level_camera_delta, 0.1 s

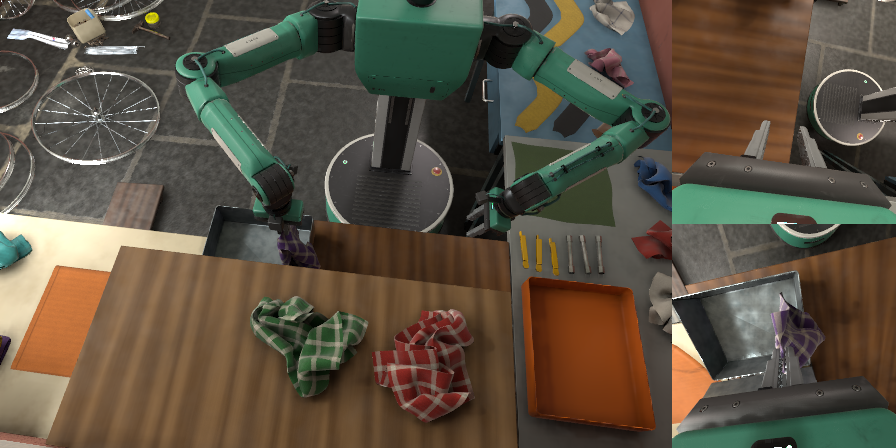R -143 1053 542, 0 100 -1, 99 0 -15, 7. L 361 1133 594, -43 90 5, 13 0 99, 41. Base. Camera 1277, -1 88 47, 100 1 0

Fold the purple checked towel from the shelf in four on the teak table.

R488507502 L500500500 B500500500
